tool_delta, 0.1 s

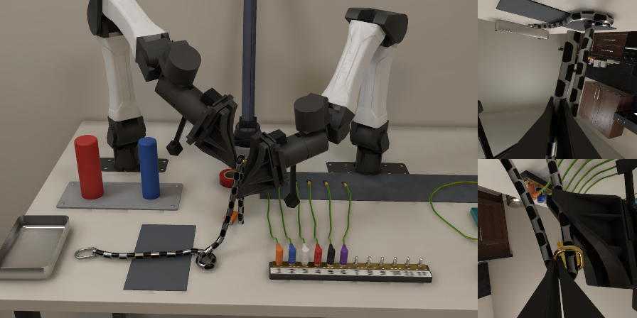R -9 528 956, 75 52 -41, 48 0 88, 4. L 8 599 962, -89 20 -42, 42 -4 -91, 10. Camera 710, 0 48 88, 100 -1 0

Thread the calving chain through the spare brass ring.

R500500500500500500496 L500500500500500500490
